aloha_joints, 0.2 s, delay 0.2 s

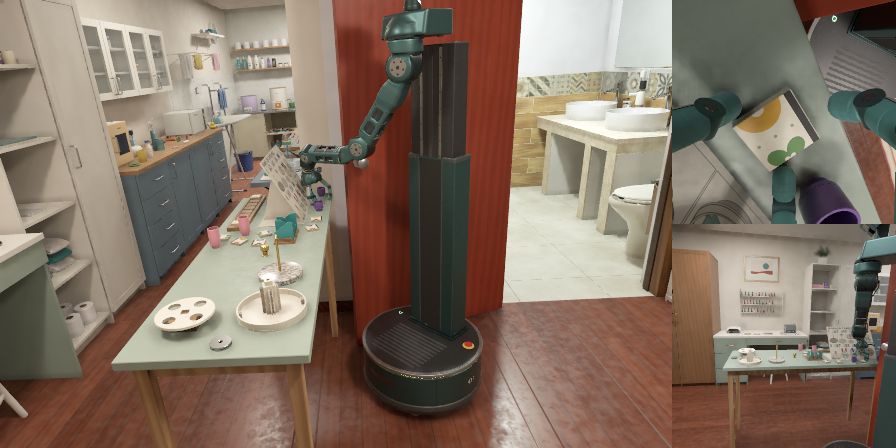R joints 72 27 63 -26 -67 -154, 158 -456 21, -22 17 -96, 15 98 14, 67, tips 0 -41 152, 37 21 152, -37 21 152. Torso joints 762. Base. Camera 1302 1072 601, -59 -73 -34, -76 65 -7
[1.256, 0.471, 1.099, -0.456, -1.165, -2.686, 0.45, 0.000, -0.041, 0.152, 0.037, 0.021, 0.152, -0.037, 0.021, 0.152, 0.762, 0.000, 0.000, 0.000]

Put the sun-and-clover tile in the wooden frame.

[1.256, 0.473, 1.081, -0.457, -1.152, -2.680, 0.42, 0.000, -0.036, 0.152, 0.032, 0.019, 0.152, -0.032, 0.019, 0.152, 0.762, 0.000, 0.000, 0.000]
